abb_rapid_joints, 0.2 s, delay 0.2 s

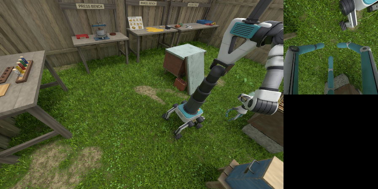R joints -31 31 -17 106 16 -66 -4, 186 -329 551, 0 0 -100, 88 48 0, 45, tips 0 -29 200, 25 15 200, -24 14 200. Torso joints 428. Base. Camera -966 -418 1446, 31 62 -72, 92 -40 5
MoveAbsJ [-31.5,30.8,-17.3,106.0,16.2,-65.8,-3.5], vmax, fine, tool0;
g_MoveTo 44.7;
Set_thumb [0.0,-29.2,199.7];
Set_index [25.1,14.5,199.8];
Set_middle [-24.3,14.1,199.7];
Set_torso [427.8];
Set_base [0.0,0.0,0.0];

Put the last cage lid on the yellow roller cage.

MoveAbsJ [-26.2,16.6,-21.9,101.0,4.2,-70.0,9.7], vmax, fine, tool0;
